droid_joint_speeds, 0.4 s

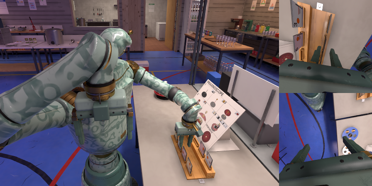R joints 169 73 -117 114 -127 161 -149, 323 -374 420, 2 0 -100, 85 53 1, 110. L joints 72 14 -65 92 115 -136 -122, 482 39 108, -1 -1 -100, -88 -47 2, 30. Torso joints 295. Base. Camera 545 -661 715, -37 82 -44, 91 41 0

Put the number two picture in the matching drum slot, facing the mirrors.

[0.00, 0.00, 0.00, 0.00, 0.00, 0.00, 0.00, 0.00, -0.05, -0.01, 0.01, -0.02, -0.07, 0.02, -0.05, 0.73, 0.000, 0.000, 0.000, 0.000]
